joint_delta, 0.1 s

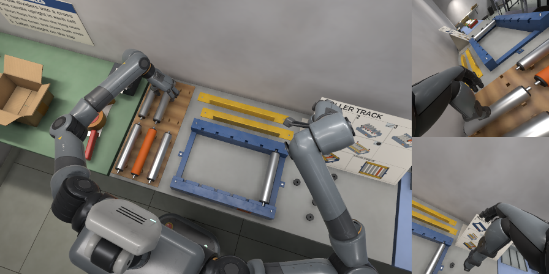R joints 56 74 -19 120 74 -98 50, 551 -251 458, 0 0 -100, 100 0 0, 96, tips 17 -13 122, 29 106 124, 6 107 125, -18 107 121. L joints 37 55 -29 78 97 -77 -67, 599 305 101, 1 0 -100, -17 99 -1, 47, tips 17 -15 123, 26 -79 125, 6 -79 124, -13 -40 67. Torso joints 692. Base. Camera 124 -143 1221, 32 17 -93, 46 -89 -1

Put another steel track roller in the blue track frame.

R499501501500501500500500 L507485496445495497458501t500500500i500500500m500501500r500500500 B500500500
